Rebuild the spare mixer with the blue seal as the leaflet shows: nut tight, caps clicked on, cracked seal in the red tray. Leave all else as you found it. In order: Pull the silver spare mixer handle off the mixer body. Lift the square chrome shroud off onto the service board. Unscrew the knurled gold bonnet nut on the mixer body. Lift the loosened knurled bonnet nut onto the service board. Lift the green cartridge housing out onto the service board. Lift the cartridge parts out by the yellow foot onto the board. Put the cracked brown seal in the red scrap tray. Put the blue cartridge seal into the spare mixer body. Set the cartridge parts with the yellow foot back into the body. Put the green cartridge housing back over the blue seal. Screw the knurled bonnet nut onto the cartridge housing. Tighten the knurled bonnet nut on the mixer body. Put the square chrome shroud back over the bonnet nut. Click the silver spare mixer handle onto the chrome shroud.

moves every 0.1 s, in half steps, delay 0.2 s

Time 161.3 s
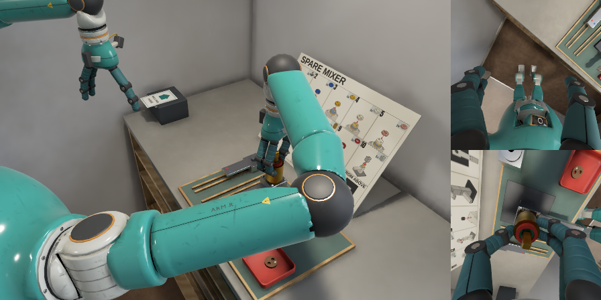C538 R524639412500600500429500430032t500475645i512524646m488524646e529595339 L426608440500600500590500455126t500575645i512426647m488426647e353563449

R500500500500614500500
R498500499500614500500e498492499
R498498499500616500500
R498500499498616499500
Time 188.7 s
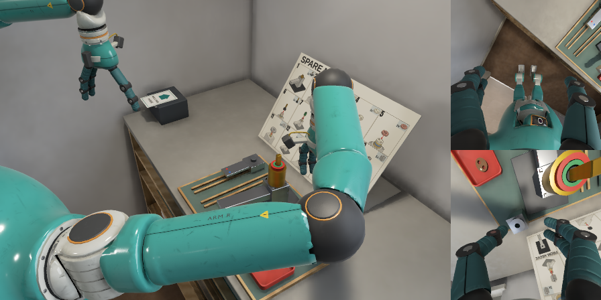C538 R546642399499600500476500597060t500461645i512537646m488538647e529592326 L426608440500600500590500455126t500575645i512426647m488426647e352563449

R514528492
R506516496
R503508499
hold
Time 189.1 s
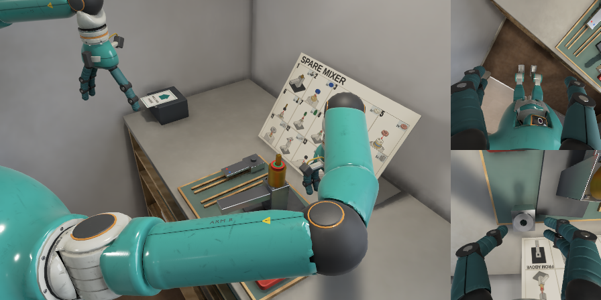C538 R552651395499600500450500586060t500461645i512537646m488538647e529594324 L426608440500600500590500455126t500575645i512426647m488426647e353563449

hold
hold
R500500500
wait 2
R499516497
R500532496
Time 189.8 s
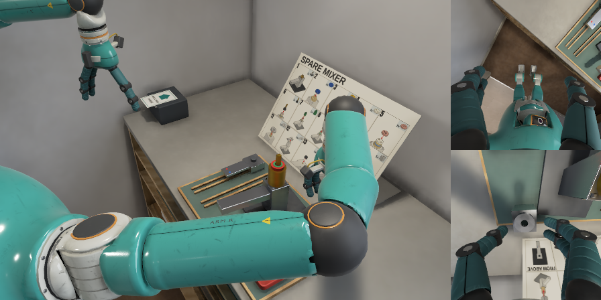C538 R552652395500600500450500587060t500461645i512537646m488538647e529594324 L426608440500600500590500455126t500575645i512426647m488426647e353563449

R500540496
R501540498
R501532498
R500520500
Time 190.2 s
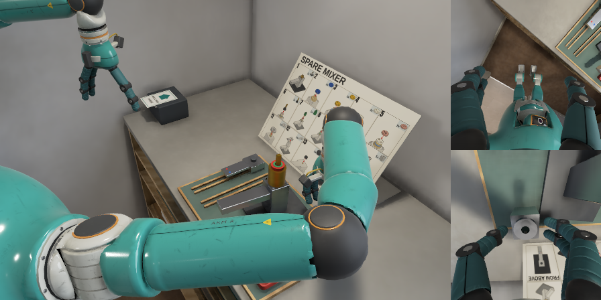C538 R552659394500600500450500587060t500461645i512537646m488538647e530595323 L426608440500600500590500455126t500575645i512426647m488426647e353563449

hold
hold
Rt500504500i500496500m500496500
Rt500505500i500495500m500495500
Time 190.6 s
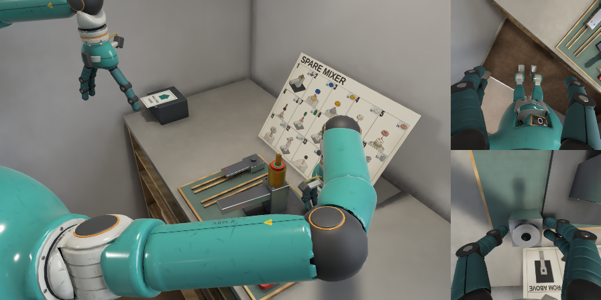C538 R552663394500600500450500587060t500461645i512537646m488538647e530596323 L426608440500600500590500455126t500575645i512426647m488426647e353563449

R500500500m500495500
Rt500505500i500495500m500495500
Rt500505500i500495500m500495500
Rm500495500
Rt500501500i500500501m500495500
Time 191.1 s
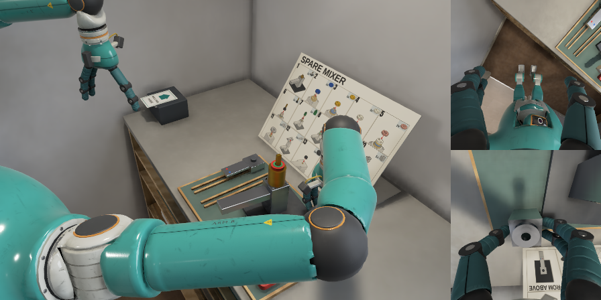C538 R552663394500600500450500587050t500466645i512533646m488533647e530596323 L426608440500600500590500455126t500575645i512426647m488426647e353563449

Rt500507499i500495500m500494499
Rt500516496i500488497m500489497
Rt500522493i500483495m500483495
hold
Rt500522493i500483495m500482495
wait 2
R500488500
R500472500500502500500
R499444502
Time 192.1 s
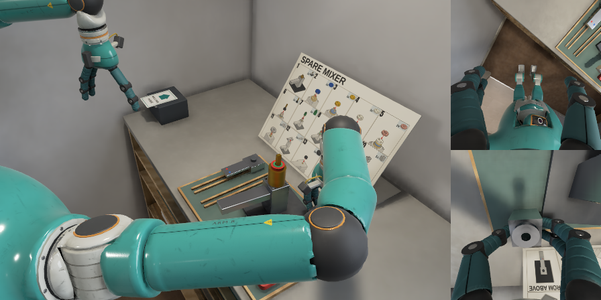C538 R552663394500600500450500587042t500470645i512529646m488529646e530596323 L426608440500600500590500455126t500575645i512426647m488426647e353563449

R497420501500504500500
R494404504500506500500
R490398505500506500500
R484398509498506499500e495478518
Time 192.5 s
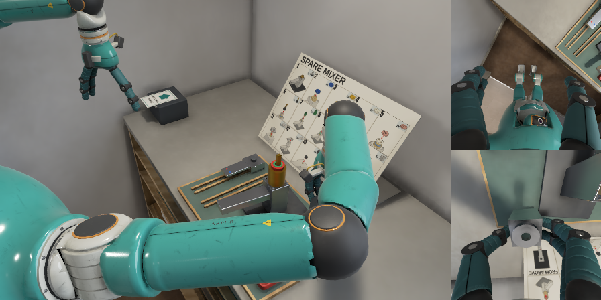C538 R552652394500600500451500587042t500470645i512529646m488529647e529594323 L426608440500600500590500455126t500575645i512426647m488426647e353563449

R480398512498506499500
R469402518500506500500
R459410523500506500500
R443422532500506500500
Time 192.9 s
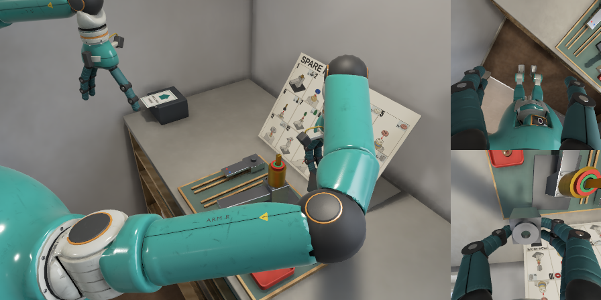C538 R549630396500600500456500590042t500470645i512529646m488529646e529590327 L426608440500600500590500455126t500575645i512426647m488426647e353563449

R432440538500506500500
R427466540
R429488539e493488534
R449502527
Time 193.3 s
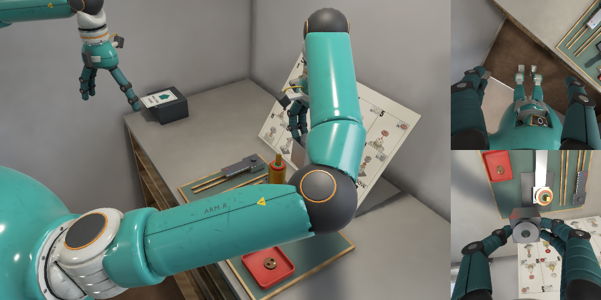C538 R537613403500600500460500592042t500470645i512529646m488529646e528586336 L426608440500600500590500455126t500575645i512426647m488426647e353563449

R473506515
R486506508
hold
R497500501
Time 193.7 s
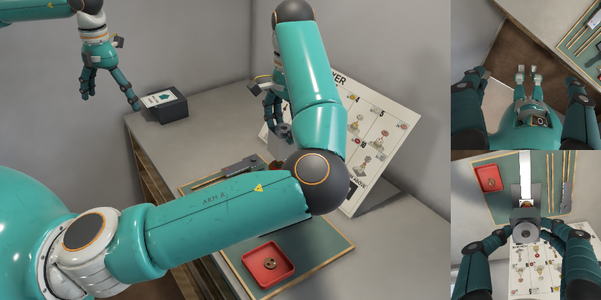C538 R526612409500600500460500592042t500470645i512529646m488529646e527585341 L426608440500600500590500455126t500575645i512426647m488426647e353563449

hold
R500498500
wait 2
R499518497501502498500
R498536495
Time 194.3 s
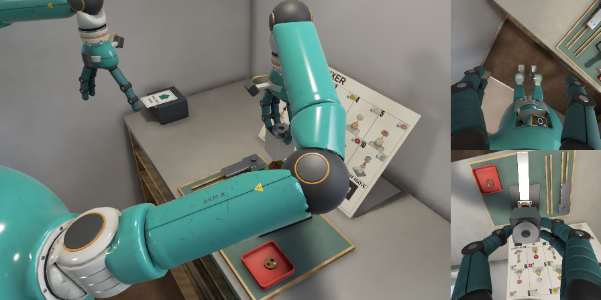C538 R525613410500600500460500592042t500470645i512529646m488529646e527585341 L426608440500600500590500455126t500575645i512426647m488426647e353563449

R500538496503502499500
R501532498503502499500
R498524499
R498518499
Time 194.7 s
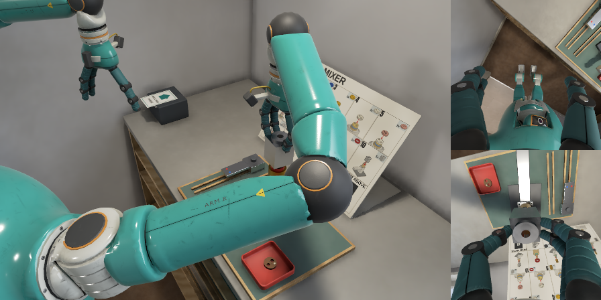C538 R525619409501600501461499592042t500470645i512529646m488529646e528587338 L426608440500600500590500455126t500575645i512426647m488426647e352563449

R500514500
R500510500
R500504500
hold
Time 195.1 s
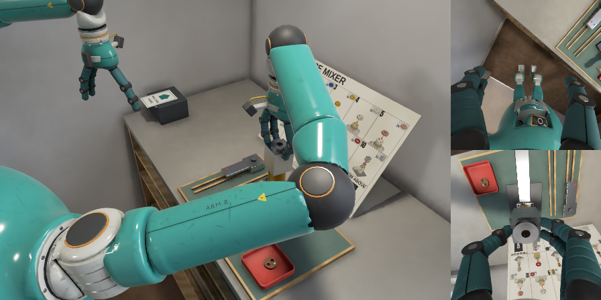C538 R525623409501600502462499592042t500470645i512529646m488529646e528588337 L426608440500600500590500455126t500575645i512426647m488426647e352563449

hold
R500516500
R500532500
R500540500
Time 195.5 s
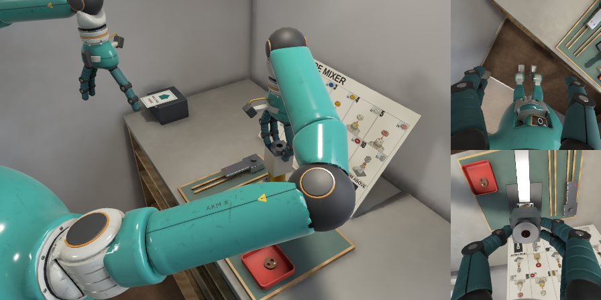C538 R525624409501600502462499592042t500470645i512529646m488529646e528588337 L426608440500600500590500455126t500575645i512426647m488426647e353563449

R500538500
R500530500
R500518500
R500508500
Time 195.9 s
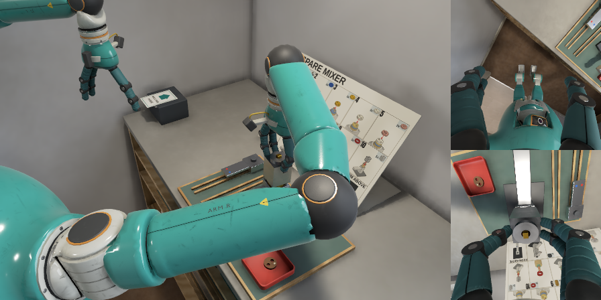C538 R525633409501600502462499592042t500470645i512529646m488529646e529591335 L426608440500600500590500455126t500575645i512426647m488426647e353563449

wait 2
R500502500t500511497i500491498m500491498
Rt500501500i500499500m500499500
Rt500499500i500501500m500502500
Rt500498500i500503500m500503500
